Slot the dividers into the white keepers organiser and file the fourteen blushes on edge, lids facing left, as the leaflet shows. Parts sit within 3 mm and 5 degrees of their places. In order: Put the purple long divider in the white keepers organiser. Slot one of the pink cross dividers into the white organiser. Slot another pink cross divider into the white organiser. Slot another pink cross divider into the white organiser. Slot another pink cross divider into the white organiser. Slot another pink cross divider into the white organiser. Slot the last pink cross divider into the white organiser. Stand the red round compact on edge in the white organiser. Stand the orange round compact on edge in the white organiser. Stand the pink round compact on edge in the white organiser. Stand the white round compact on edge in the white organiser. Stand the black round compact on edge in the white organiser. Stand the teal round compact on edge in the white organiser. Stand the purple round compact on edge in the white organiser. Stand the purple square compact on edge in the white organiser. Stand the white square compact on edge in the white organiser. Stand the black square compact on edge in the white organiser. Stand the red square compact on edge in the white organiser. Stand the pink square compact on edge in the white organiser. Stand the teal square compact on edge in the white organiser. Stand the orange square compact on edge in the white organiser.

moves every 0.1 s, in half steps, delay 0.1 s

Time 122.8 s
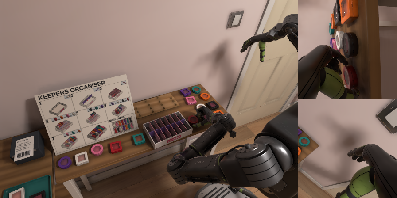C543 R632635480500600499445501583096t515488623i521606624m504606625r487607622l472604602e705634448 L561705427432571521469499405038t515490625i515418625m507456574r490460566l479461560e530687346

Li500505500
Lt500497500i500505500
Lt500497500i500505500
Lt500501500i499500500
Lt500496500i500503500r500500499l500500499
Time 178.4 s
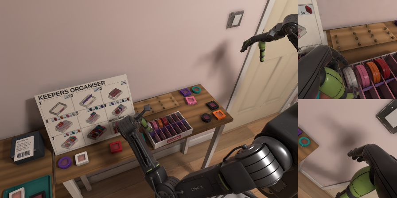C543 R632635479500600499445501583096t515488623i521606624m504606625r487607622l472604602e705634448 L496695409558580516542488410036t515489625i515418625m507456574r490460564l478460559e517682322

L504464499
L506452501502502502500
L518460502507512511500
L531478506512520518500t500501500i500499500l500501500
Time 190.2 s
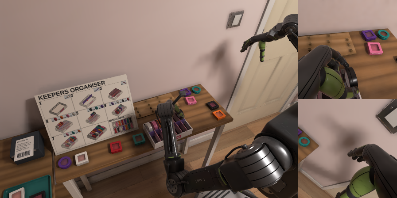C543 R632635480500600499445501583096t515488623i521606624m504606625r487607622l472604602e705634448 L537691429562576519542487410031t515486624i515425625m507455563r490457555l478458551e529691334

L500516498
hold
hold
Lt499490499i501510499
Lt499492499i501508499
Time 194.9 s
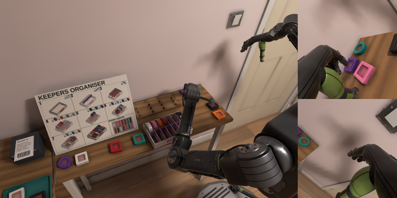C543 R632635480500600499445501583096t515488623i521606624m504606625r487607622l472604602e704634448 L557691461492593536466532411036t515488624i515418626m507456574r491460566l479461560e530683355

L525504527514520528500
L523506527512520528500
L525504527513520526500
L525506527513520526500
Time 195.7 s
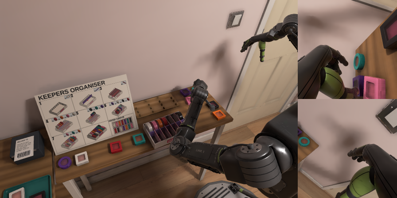C543 R632635480500600499445501583096t515488623i521606624m504606625r487607622l472604602e704634448 L567694475469575558430523433036t515488624i515418626m507456574r491460566l479461560e533678364

L522506529512520528500
L522506529512520528500
L523506527512520528500
L521506525513518526500
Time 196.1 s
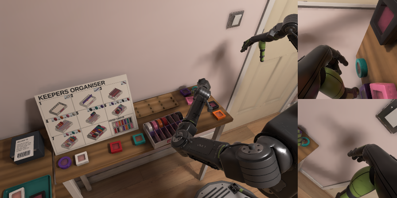C543 R632635480500600499445501583096t515488623i521606624m504606625r487607622l472604602e704634448 L572695483464562569417512446036t515488624i515418626m507456574r491460566l479461560e535675369

L517504524511516524500
L514502518508514517500
L509500509507510511500
L504500503503504506500
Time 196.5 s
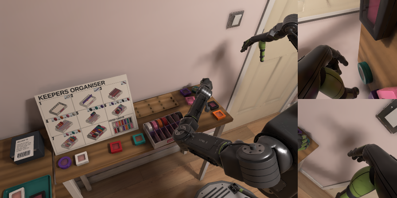C543 R632635480500600499445501583096t515488623i521606624m504606625r487607622l472604602e704634448 L575696488463551578410501456036t515488624i515418626m507456574r491460566l479461560e537671373

hold
hold
hold
L498510500
L498522502
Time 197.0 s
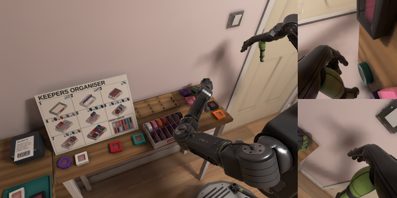C543 R632635480500600499445501583096t515488623i521606624m504606625r487607622l472604602e704634448 L576696489463550578410500457036t515488624i515418626m507456574r491460566l479461560e537671374

L498532500
L498536500
L498530498
L500516498
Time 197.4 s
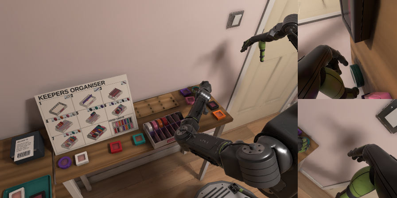C543 R632635480500600499445501583096t515488623i521606624m504606625r487607622l472604602e704634448 L575703489463550578410500457036t515488624i515418626m507456574r491460566l479461560e539673374

L500506498
hold
hold
Lt500495500i500505500
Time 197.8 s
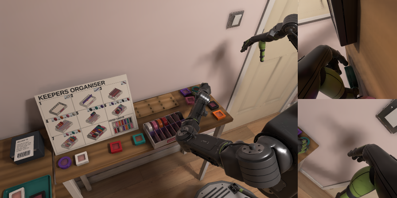C543 R632635480500600499445501583096t515488623i521606624m504606625r487607622l472604602e704634448 L575706489463550578410500457036t515488624i515418626m507456574r491460566l479461560e540673373

hold
Li500505500
Lt500498500i501503500
Lt500494499i501507499m500500499r499500499l500500498
Lt501489499i502511499m500500497r500500497
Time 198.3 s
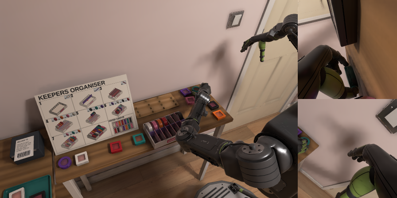C543 R632635480500600499445501583096t515488623i521606624m504606625r487607622l472604602e704634448 L575706489463550578410500457032t515486624i515421626m507456574r491460566l479461560e540674373

Lt501488498i501511498l501500497
Lt501487498i501512498m500500497r500500497
Lm500500497r500500497l501499497
Lm500500497r500500497
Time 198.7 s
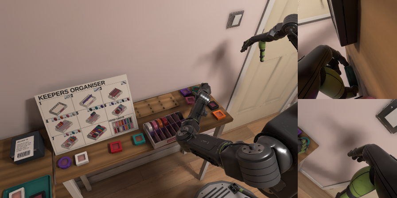C543 R632635480500600499445501583096t515488623i521606624m504606625r487607622l472604602e704634448 L575706489463550578410500457030t515485624i515422625m507456570r490460563l479461557e540673373

Lm500500497r500500497l500500498
L501496496m500500497r500500497l500500498
L501490496
L499482496t501488499m500500497r499499498l500499498
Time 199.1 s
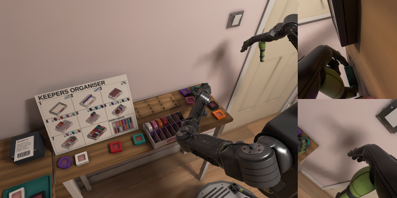C543 R632635480500600499445501583096t515488623i521606624m504606625r487607622l472604602e704634448 L575705489463550578410500457030t515485624i515422625m507456567r491460559l479460554e540674373

L495462493
L491448489499498496500
L486454482496490487500m500499498r500499499l500499499
L483472474491482479500
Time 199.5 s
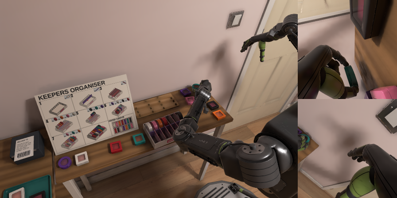C543 R632635480500600499445501583096t515488623i521606624m504606625r487607622l472604602e704634448 L574697488463552577410502456031t516485624i515423625m507456564r490460558l479459552e537672373

L478482467489478474500
L476482465489478474500r500499499l500499499
L472482464487478474500
L473482462488478472500
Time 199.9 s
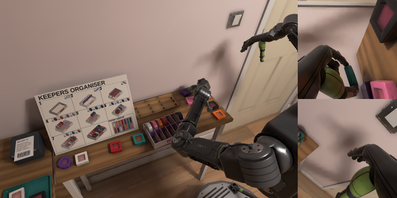C543 R632635480500600499445501583096t515488623i521606624m504606625r487607622l472604602e704634448 L569694481463565567420514442031t516485624i515423625m507455563r490458556l478458551e535675368

L475482462490478472500
L472484464489478474500
L472482464487478474500
L473484462487478474500
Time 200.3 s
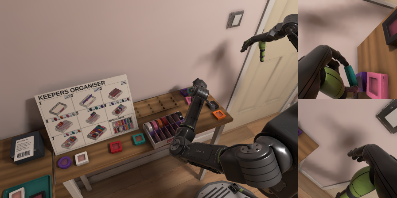C543 R632635480500600499445501583096t515488623i521606624m504606625r487607622l472604602e704634448 L563691472468577554435523428031t516485624i515423625m507455563r490458556l478458551e533678363

L473484462489478474500
L473484462489478474500
L471484464487478474500
L471484464487478474500
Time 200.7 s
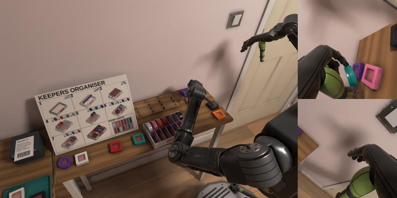C543 R632635480500600499445501583096t515488623i521606624m504606625r487607622l472604602e704634448 L558689464476587543453528416031t516485624i515423625m507455563r490458556l478458551e531681359

L472484464487478474500
L473484462489478474500
L471484462489478474500
L471486462488478472500
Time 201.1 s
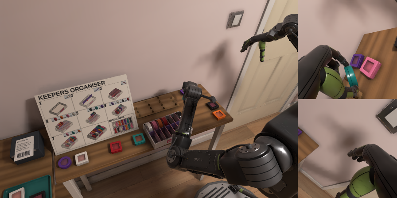C543 R632635480500600499445501583096t515488623i521606624m504606625r487607622l472604602e704634448 L552686456489594532473528408031t516485624i515423625m507455563r490458556l478458551e529682355

L471484464487478474500
L469484464487478474500
L471486462489478474500
L471486462487478474500
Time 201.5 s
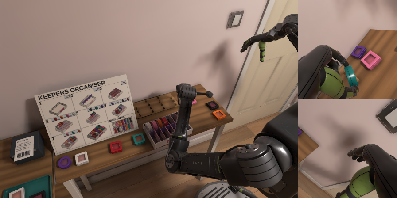C543 R632635480500600499445501583096t515488623i521606624m504606625r487607622l472604602e704634448 L546683448504597522495522403031t516485624i515423625m507455563r490458556l478458551e528683352

L469486462487478474500
L469486462490478472500
L471486462490480472500
L471486462487480474500
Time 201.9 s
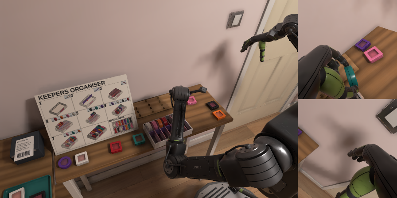C543 R632635480500600499445501583096t515488623i521606624m504606625r487607622l472604602e705634448 L540681439521596516515513402031t516485624i515423625m507455563r490458556l478458551e526683348

L469486462487478474500
L471488462487478474500
L471490462487478474500
L472494464487480474500
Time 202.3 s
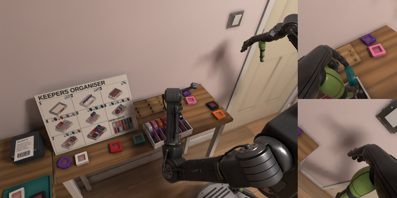C543 R632635480500600499445501583096t515488623i521606624m504606625r487607622l472604602e705634448 L535678431538592512532500405031t516485624i515423625m507455563r490458556l478458551e524684344

L476504467491482479500e506510485
L481516473494486485500
L490526485495494491500
L495528493
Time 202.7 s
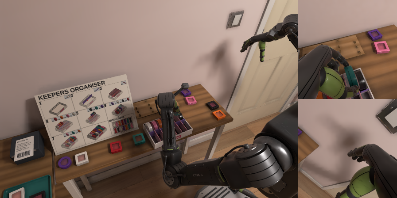C543 R632635480500600499445501583096t515488623i521606624m504606625r487607622l472604602e705634448 L530681425549586512542488410031t516485624i515423625m507455563r490458556l478458551e525686340

L498518498500500500500
hold
hold
hold
L500502498
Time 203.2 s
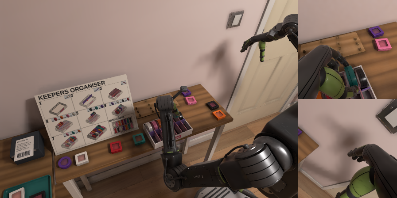C543 R632635480500600499445501583096t515488623i521606624m504606625r487607622l472604602e705634448 L530684425550586511542488410031t516485624i515423625m507455563r490458556l478458551e526687338

L502508500502500502500
L502520500
L502528500502500502500
L500534500502500502500
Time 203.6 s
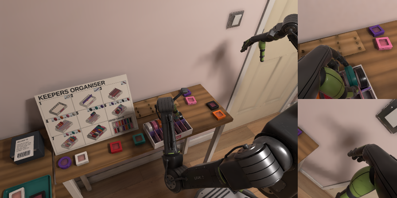C543 R632635480500600499445501583096t515488623i521606624m504606625r487607622l472604602e705634448 L530687425549586512542489410031t516485624i515423625m507455563r490458556l478458551e527688337

L500534500
L500524498
L500514498
L498506498
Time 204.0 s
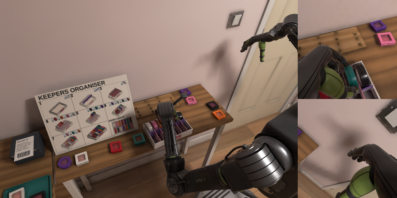C543 R632635480500600499445501583096t515488623i521606624m504606625r487607622l472604602e705634448 L531694426548587512542489410031t516485624i515423625m507455563r490458556l478458551e529690334

hold
hold
hold
Lt499491499i500509499r500499500
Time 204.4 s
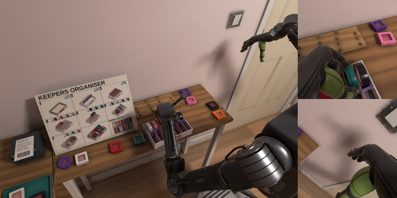C543 R632635480500600499445501583096t515488623i521606624m504606625r487607622l472604602e705634448 L530694426548587512542489410031t516485624i515423625m507455563r490458556l478458551e529691334

Lt499493499i500506499m500500501
Lt499494500i501505500m500500502r500500501l501501501
Lt499495500i501504500m500500503r500501502l501501502
Lt498496500i500503500m500501504r500501503l501501503
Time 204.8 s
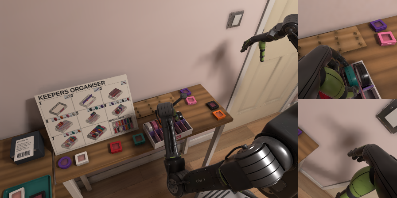C543 R632635480500600499445501583096t515488623i521606624m504606625r487607622l472604602e705634448 L530694426548587512542489410032t516486624i515422625m507455564r490458557l478458551e529691334

Lm500501504r500501503l500501503
Lt499498500i500502500m500500502
Lt500499500i501501500m500499499r500500499l500500499
Lt500501500i500499500m500499497
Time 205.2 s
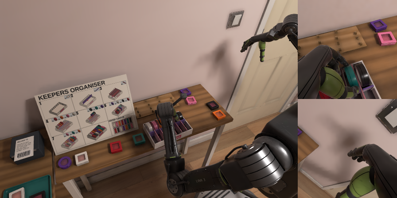C543 R632635480500600499445501583096t515488623i521606624m504606625r487607622l472604602e705634448 L530694426548587512542489410032t516486625i515422626m507456568r490459560l478460554e529691334

Lt500503500i500497500
hold
hold
hold
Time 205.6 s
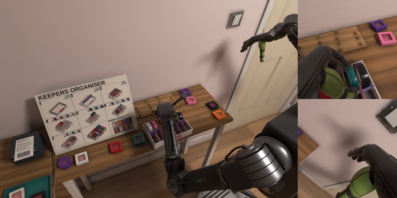C543 R632635480500600499445501583096t515488623i521606624m504606625r487607622l472604602e705634448 L530695426548587512542489410036t517488625i515419626m507455565r490459558l478459553e529691334

Lt499500500i500499500m500501504r500500502l500500502
Lm500501505r500500504
Lm500501507l501502503
Lm500500505r499500503l501502503
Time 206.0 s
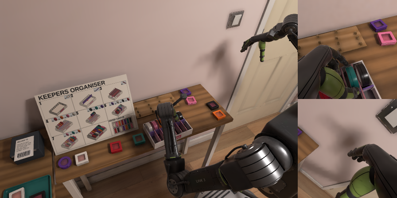C543 R632635480500600499445501583096t515488623i521606624m504606625r487607622l472604602e705634448 L530695426548587512542489410036t516489625i515418626m507456569r490459561l478459555e529691334

Ll501501503
L500498498m500500502r500500502l500500502
L503498496t499496500i500505500r500501503l500500503
Ll500500502
Lt500496500i500505500
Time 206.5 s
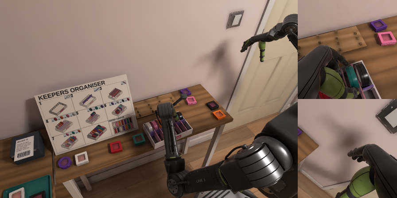C543 R632635480500600499445501583096t515488623i521606624m504606625r487607622l472604602e705634448 L531695426548587513542490410035t515488625i515419626m507457574r490459564l479461558e529691334

Lt500501500i500501500
Lt500496499i500505499m500500499r500500499l500500499
Lt500495499i500506499m500500497r500500497l501500497
Li501507499
Lm500500497r500500497l501500497
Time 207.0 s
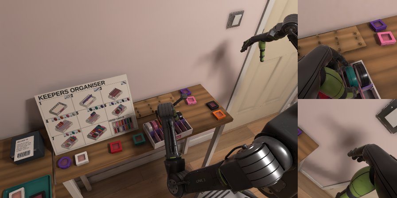C543 R632635480500600499445501583096t515488623i521606624m504606625r487607622l472604602e705634448 L531695426548587513542490410033t515486624i515420625m507457572r490460564l479461558e529691334

Li501507500m500500497r500500497
L500498498m500500497l500499498
Lm500500497r500499498
Ll500499499
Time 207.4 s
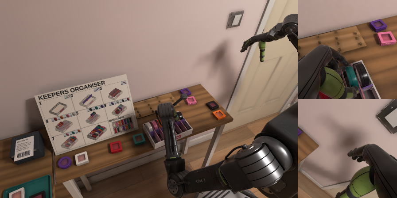C543 R632635480500600499445501583096t515488623i521606624m504606625r487607622l472604602e705634448 L531695426548587513543490410033t515486624i515420626m507456568r490460561l479460555e529691334

Lm500499498r500499499l500499499
Lr500499499
Lr500499499
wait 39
L500496498
L500494498
L497494496
L495494493
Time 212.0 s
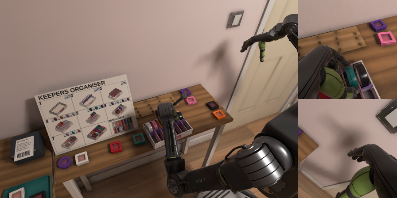C543 R632635480500600499445501583096t515488623i521606624m504606625r487607622l472604602e705634448 L531694426548587512542489410031t515486624i515423626m507455566r490458559l478459554e529691334

L493498493t501493499i500505499
Lt500494500
Li500505499
hold
